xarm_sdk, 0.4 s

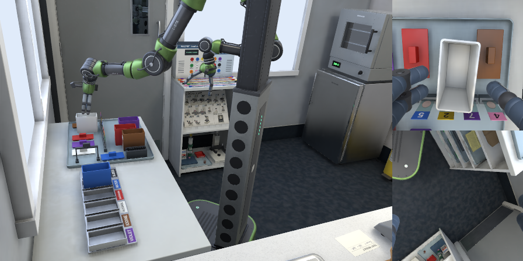R 224 -175 215, 35 18 -92, 87 31 39, 126, tips 0 -75 146, 12 74 147, -12 74 147. L 653 238 129, 12 13 -98, 62 -78 -2, 64, tips 0 41 145, 12 -40 147, -12 -40 147. Base. Camera -425 1390 746, 34 -84 -43, -91 -41 7
right.set_servo_cartesian([224.4, -174.7, 214.6, 156.9, -2.8, 110.6])
right.set_gripper_position(850)
right.move_thumb(0.0, -74.9, 145.6)
right.move_index(11.5, 73.7, 146.7)
right.move_middle(-11.5, 73.7, 146.7)
left.set_servo_cartesian([653.1, 237.6, 128.5, -178.6, -10.2, 38.3])
left.set_gripper_position(429)
left.move_thumb(0.0, 41.0, 145.3)
left.move_index(11.5, -39.7, 146.8)
left.move_middle(-11.5, -39.9, 146.7)
base.move(0.0, 0.0, 0.0)

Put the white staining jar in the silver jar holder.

right.set_servo_cartesian([225.1, -174.9, 214.4, 157.0, -2.8, 110.6])
right.move_index(11.5, 73.6, 146.8)
right.move_middle(-11.5, 73.6, 146.8)
left.set_servo_cartesian([653.6, 238.4, 108.0, -178.6, -10.1, 38.3])
left.set_gripper_position(431)
left.move_thumb(0.0, 40.2, 145.8)
left.move_index(11.5, -39.8, 146.6)
left.move_middle(-11.5, -39.6, 147.0)
